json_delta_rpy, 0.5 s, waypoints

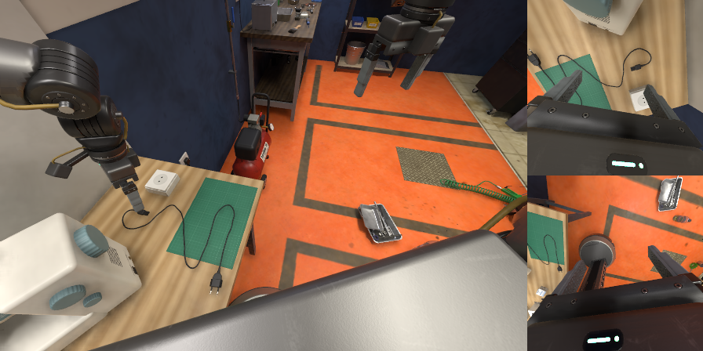R 450 -380 408, 0 0 -100, 0 -100 0, 110. L 465 249 207, -12 19 -97, 86 51 0, 110. Camera 122 -20 620, 59 -16 -79, -26 -97 0

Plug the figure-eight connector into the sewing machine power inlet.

{"right": {"position": {"x": 0.2, "y": 0.2, "z": -0.2}, "rotation": {"roll": 0.0, "pitch": 0.0, "yaw": 0.1}}, "left": {"position": {"x": 29.6, "y": 33.5, "z": -40.0}, "rotation": {"roll": 3.3, "pitch": 1.9, "yaw": 39.8}}}
